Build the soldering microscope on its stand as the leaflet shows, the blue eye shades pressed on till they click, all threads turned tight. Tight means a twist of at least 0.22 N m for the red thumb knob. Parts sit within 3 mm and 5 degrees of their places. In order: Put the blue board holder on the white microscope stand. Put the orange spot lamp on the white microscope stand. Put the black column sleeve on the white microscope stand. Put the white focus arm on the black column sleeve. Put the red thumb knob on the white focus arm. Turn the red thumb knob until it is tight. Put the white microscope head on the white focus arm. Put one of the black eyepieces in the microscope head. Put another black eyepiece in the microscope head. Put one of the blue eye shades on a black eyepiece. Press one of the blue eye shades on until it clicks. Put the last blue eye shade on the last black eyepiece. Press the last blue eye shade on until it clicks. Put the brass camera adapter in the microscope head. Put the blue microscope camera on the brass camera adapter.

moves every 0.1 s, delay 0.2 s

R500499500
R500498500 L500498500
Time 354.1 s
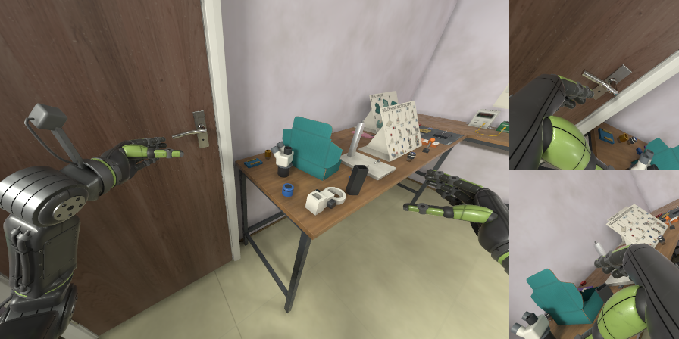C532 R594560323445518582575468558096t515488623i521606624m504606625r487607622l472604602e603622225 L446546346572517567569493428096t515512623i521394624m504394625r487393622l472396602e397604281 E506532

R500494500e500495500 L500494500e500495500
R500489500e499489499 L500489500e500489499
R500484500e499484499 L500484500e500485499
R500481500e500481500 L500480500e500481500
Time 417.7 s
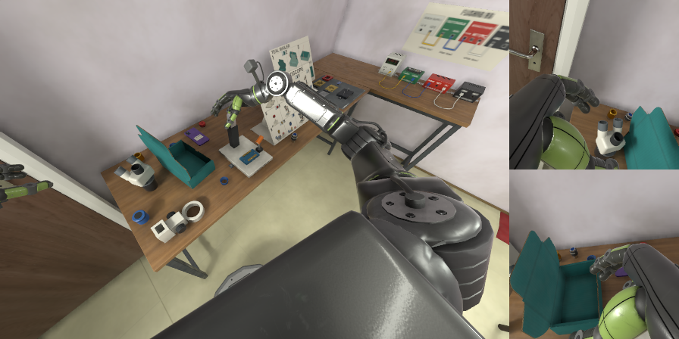C553 R472592372438565457446504584085t515498625i524598626m506597626r490540566l478540559e575582329 L387570296530557576593500464067t515495625i524412626m506412625r490460565l479461559e377551177 E471553

R495528459501496499500m500501500
R495528459501497499500
R494528460501497499500
R492529459501496499500
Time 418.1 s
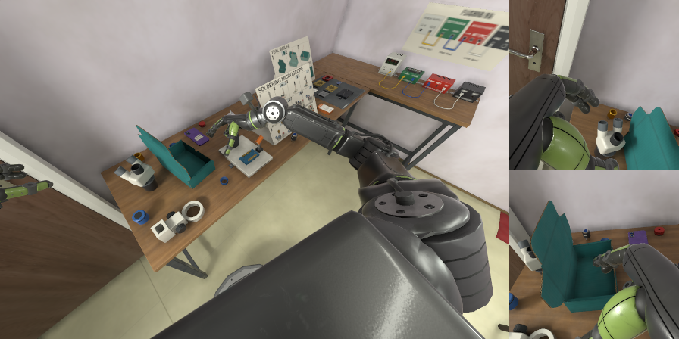C553 R470605355441568456442503581096t515488623i524606624m506606625r490540566l478540559e580587323 L387570296530557576593500464067t515495625i524412626m506412625r490460565l479461559e377551177 E471553

R489528461502496499500
R486528464502497499500
R481529466501497499500
R476529469501497499500
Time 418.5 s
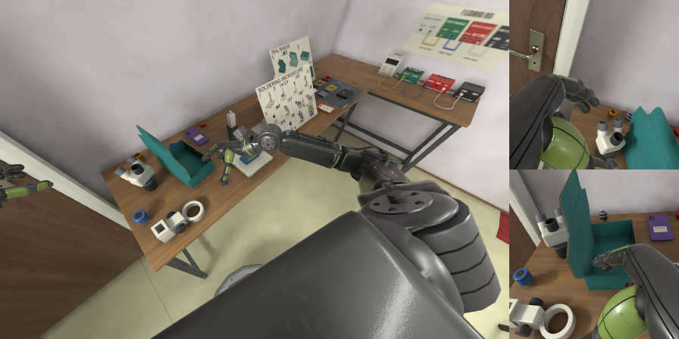C553 R466618338445570454438502578096t515488623i524606624m506606625r490540566l478540559e581593319 L387570296530557576593500464067t515495625i524412626m506412625r490460565l479461559e377551177 E471553

R472528472502497499500
R469527475502497499500
R466526480502497499500
R464525483502497499500e464516494
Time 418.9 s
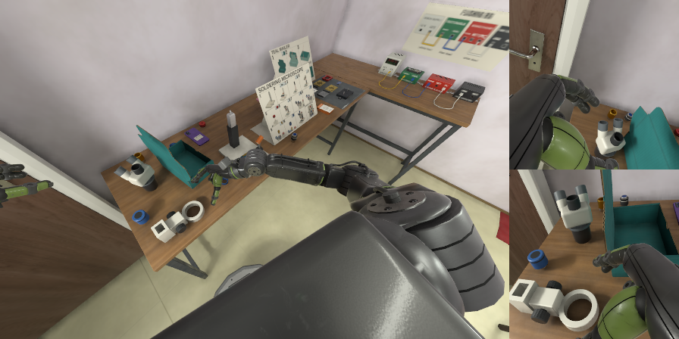C553 R455632324448572453434501575096t515488623i524606624m506606625r490540566l478540559e572604315 L387570296529557576593500464067t515495625i524412626m506412625r490460565l479461559e377551177 E471553

R466522486502498500500e466512495
R471518489502498500500e470510494
R478514492
R485509494501499500500
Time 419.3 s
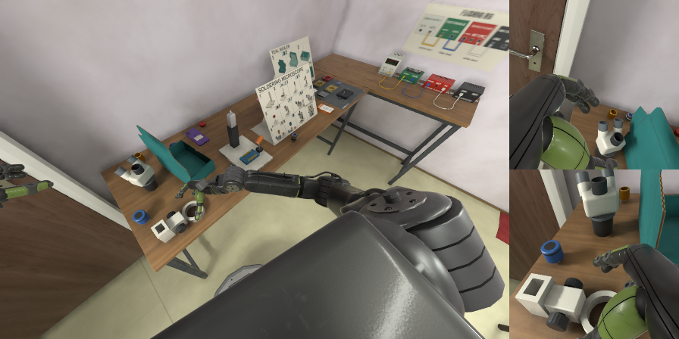C553 R440644316451574453431500572096t515488623i524606624m506606625r490540566l478540559e557612312 L387570296529557576593500464067t515495625i524412626m506412625r490460565l479461559e377551177 E471553

R493504497
hold
R501499500
hold
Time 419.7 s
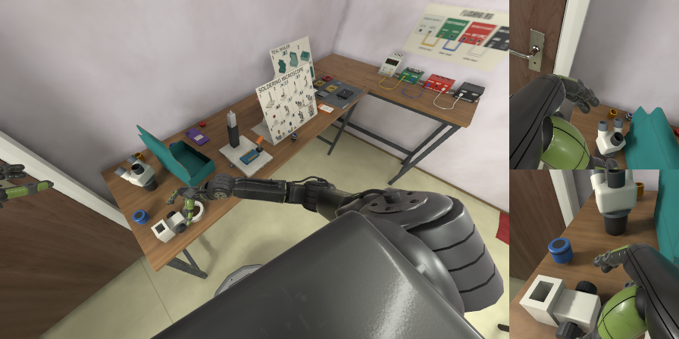C553 R432648313453574453429500570096t515488623i524606624m506606625r490540566l478540559e549614310 L387570296530557576593500464067t515495625i524412626m506412625r490460565l479461559e378551177 E471553

hold
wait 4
R498507497m500499500
R495515493
R494517491
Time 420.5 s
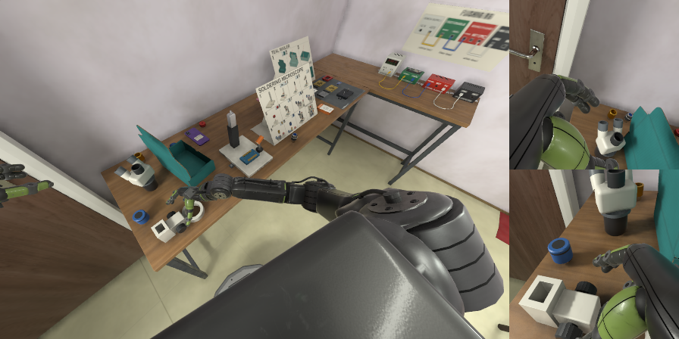C553 R432649313453574453429500571096t515488623i524606624m506606625r490540566l478540559e549614310 L387570296530557576593500464067t515495625i524412626m506412625r490460565l479461559e377551177 E471553

R494516493
R495513494500501500500
R497510495
R498505496500500500500
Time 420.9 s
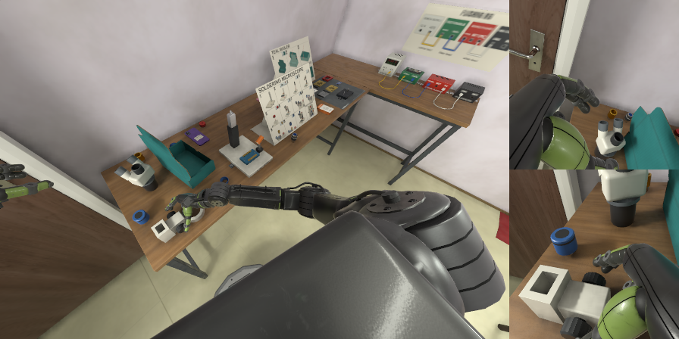C553 R429657310453574453429500570096t515488623i524606624m506605625r490540566l478540559e545617307 L387570296530557576593500464067t515495625i524412626m506412625r490460565l479461559e377551177 E471553

hold
hold
hold
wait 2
R502498501
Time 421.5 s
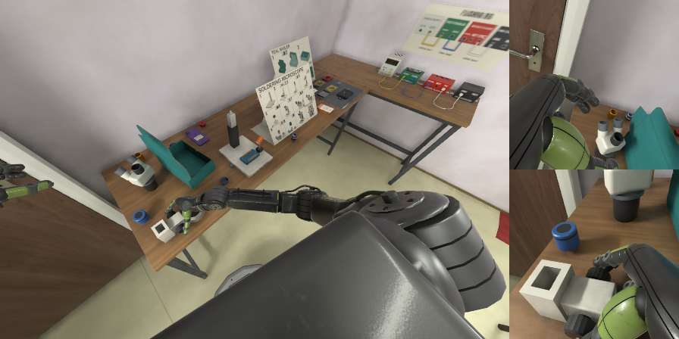C553 R428659309453575453429500571096t515488623i524606624m506605625r490540566l478540559e544618305 L387570296530557576593500464067t515495625i524412626m506412625r490460565l479461559e377551177 E471553

hold
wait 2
Rt500510502i500495501m500495500
hold
Rt500509501i500494500m500495500
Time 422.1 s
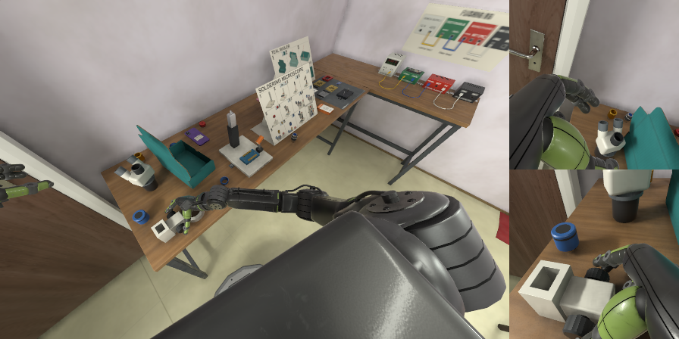C553 R428659309453575453429500571096t515488623i524605625m506605625r490540566l478540559e544618305 L387570296530557576593500464067t515495625i524412626m506412625r490460565l479461559e377551177 E471553

Rt500505500i500495500m500495500
Rt500499500i500495500m500495500
Ri500500501m500495500
Rt500515501i499493501m500495500r500500499
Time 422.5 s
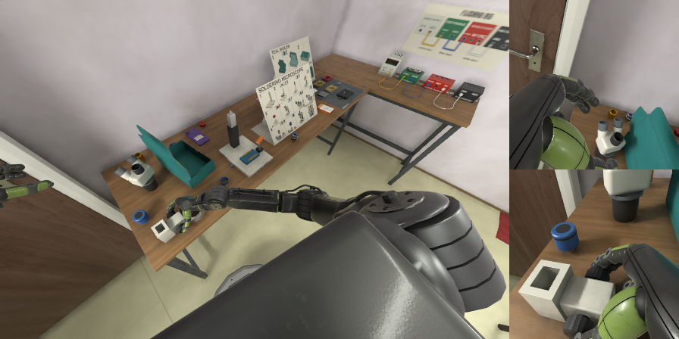C553 R428659309453575453429500571086t515497624i524598625m506598625r490540566l478540559e544618305 L387570296530557576593500464067t515495625i524412626m506412625r490460565l479461559e377551177 E471553

Rt501531500i499486501m500489500r500500497l501500498
Rt502542497i499480501m500483499
Ri499480501m500482499r500500497l501500497
Rt502539496i499479501r500500497
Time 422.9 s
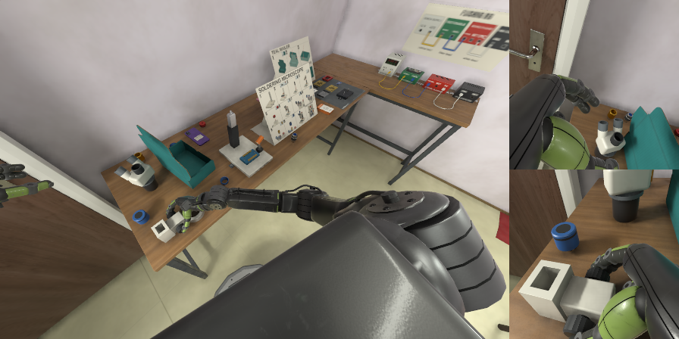C553 R428659309453575453429500571082t515499625i524597625m506597625r490540564l479540558e544618305 L387570296530557576593500464067t515495625i524412626m506412625r490460565l479461559e377551177 E471553

Rl500500498
Rm499481499r500500497l500500498
hold
Rr500501497l500501498
R502493501
R504483501500501500500l500501498
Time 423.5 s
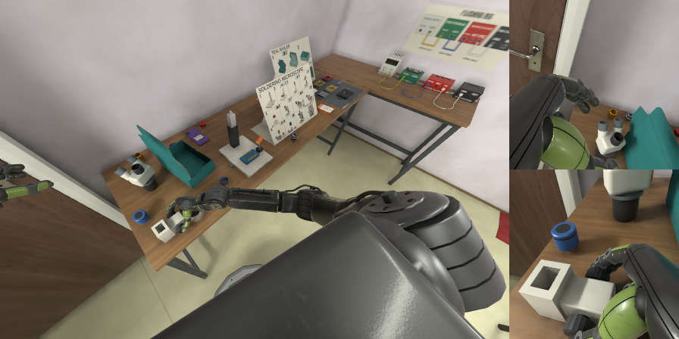C553 R428659309453575453429500571082t515500625i524597625m506597625r490540559l479540554e544618305 L387570296530557576593500464067t515495625i524412626m506412625r490460565l479461559e377551177 E471553

R513473504500504501500
R527469508500509501500r500501499l500501498
R538470512500512500500e534502494
R542472514500514500500e537500493
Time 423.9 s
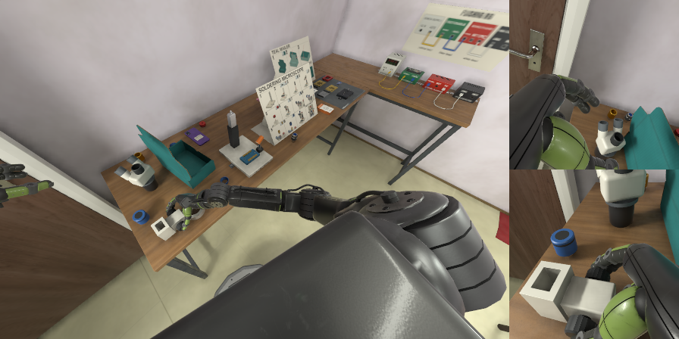C553 R431653310452575454431500573082t513500624i524597625m506597625r490541557l478541552e548618305 L387570296530557576593500464067t515495625i524412626m506412625r490460565l479461559e378551177 E471553

R544474515500515501500t505538497r499501499
R544475515499515501500
R542475517499515500500
R539473520500515500500
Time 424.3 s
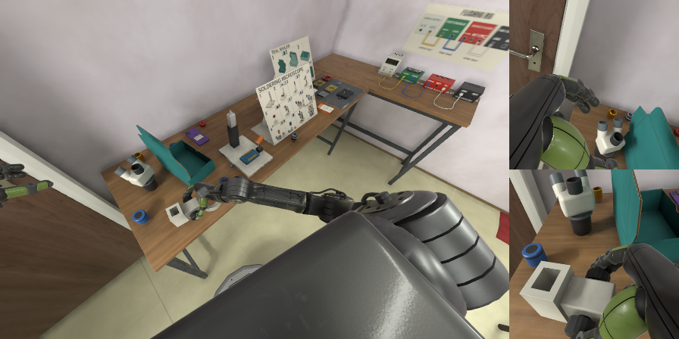C553 R448642317443575466449500586082t513500624i524597625m506597625r490542556l478542551e563618300 L387570296530557576593500464067t515495625i524412626m506412625r490460565l479461559e377551177 E471553

R537472524500516500500
R533472527500517500500e516492501
R528471531500517500500
R523471534500517500500
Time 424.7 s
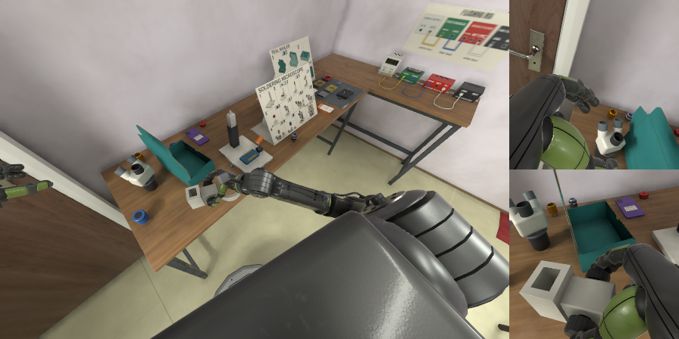C553 R465631326436575480471500596082t514500624i524597625m506597625r490542556l478542551e576616297 L387570296530557576593500464067t515495625i524412626m506412625r490460565l479461559e377551177 E471553

R519470537500518500500
R514471539500517500500
R510471541500517500500
R508472541500517500500
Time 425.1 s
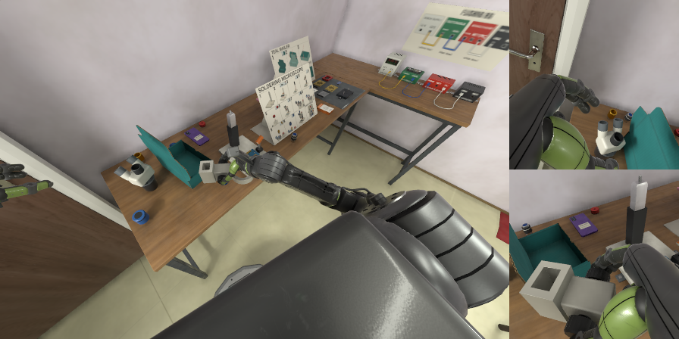C553 R475619342434575498497500600082t514500624i524597625m506597625r490542556l478542551e576614300 L387570296530557576593500464067t515495625i524412626m506412625r490460565l479461559e377551177 E471553

R507471542501517500500e476492523
R507471542501517500500e475489524
R507471541501517500500t505539497i499479501r500501500e473489523
R507472541500517500500e473487522
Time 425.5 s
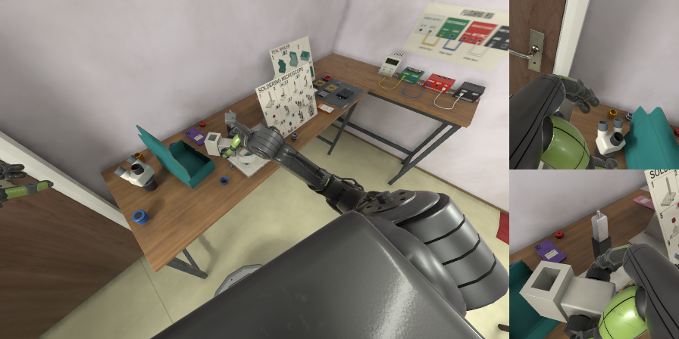C553 R479607361435575515523500597082t514500625i524597625m506597625r490542556l478542551e567612308 L387570296530557576593500464067t515495625i524412626m506412625r490460565l479461559e377551177 E471553

R506472541500517500500e473484522
R506471541501517500500e473481522
R506474541501517500500e474480520
R507478542501517500500e474479518
